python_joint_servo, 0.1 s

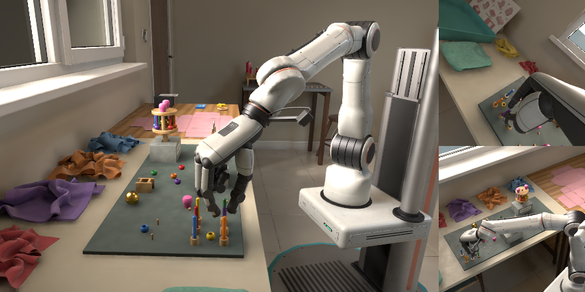R joints -35 6 102 -36 47 27, 582 316 74, 0 0 -100, 99 16 0, 4, tips 21 48 177, 22 85 178, 9 62 105, -14 57 94, -31 55 84. Torso joints 244. Base. Camera 745 937 410, -23 -93 -30, -97 23 1
arm.servo_j([-0.606, 0.103, 1.775, -0.624, 0.822, 0.471])
arm.gripper.move(0.004)
arm.move_thumb(0.021, 0.048, 0.177)
arm.move_index(0.022, 0.085, 0.178)
arm.move_middle(0.009, 0.062, 0.105)
arm.move_ring(-0.014, 0.057, 0.094)
arm.move_little(-0.031, 0.055, 0.084)
torso.move(0.244)
base.move(0.000, 0.000, 0.000)

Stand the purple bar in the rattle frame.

arm.gripper.move(0.000)
arm.move_thumb(0.021, 0.053, 0.177)
arm.move_index(0.022, 0.081, 0.178)
arm.move_middle(0.008, 0.062, 0.105)
arm.move_ring(-0.015, 0.057, 0.093)
arm.move_little(-0.030, 0.056, 0.084)
